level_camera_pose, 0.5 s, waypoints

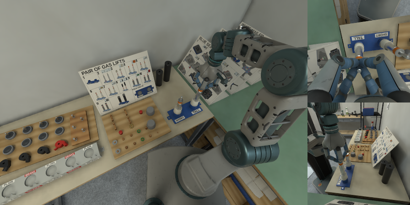R 269 561 474, 0 100 0, -90 0 44, 9, tips 0 -12 156, 14 0 156, 0 16 156, -14 0 156. Base. Head 1 57. Camera 788, 0 84 55, 100 0 0
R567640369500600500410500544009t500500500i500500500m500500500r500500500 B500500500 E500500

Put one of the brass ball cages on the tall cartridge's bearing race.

R567640369500600500409500542038t500485502i514500502m500512501r486500501
